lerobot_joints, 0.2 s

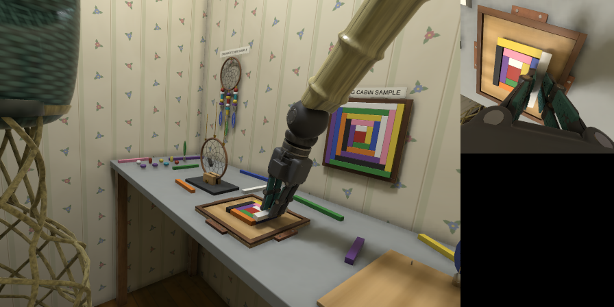R joints 125 65 4 124 -102 -24 -113, 470 -409 54, 8 25 -96, -30 -92 -27, 15. Torso joints 777. Camera -92 -620 289, 83 52 -18, 54 -84 8
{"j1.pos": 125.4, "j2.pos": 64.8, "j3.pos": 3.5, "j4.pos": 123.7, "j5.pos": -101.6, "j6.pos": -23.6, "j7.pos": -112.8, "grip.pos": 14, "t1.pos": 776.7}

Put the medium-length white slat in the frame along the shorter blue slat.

{"j1.pos": 125.4, "j2.pos": 64.8, "j3.pos": 3.2, "j4.pos": 123.5, "j5.pos": -101.7, "j6.pos": -23.5, "j7.pos": -112.9, "grip.pos": 0, "t1.pos": 776.8}
